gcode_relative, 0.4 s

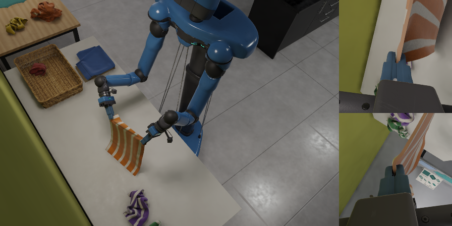R 584 -95 1121, 37 82 -44, -77 0 -64, 4. L 572 168 1152, 62 -26 -74, -77 0 -64, 3. Base. Camera 1089 695 2554, -45 -33 -83, -68 73 8

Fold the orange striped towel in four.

T1 G91 G1 X-48.5 Y-0.1 Z-37.4 A-0.6 B3.0 C-0.6 S5.6
T2 G91 G1 X-48.8 Y-0.7 Z-38.2 A0.1 B3.0 C0.2 S0.0
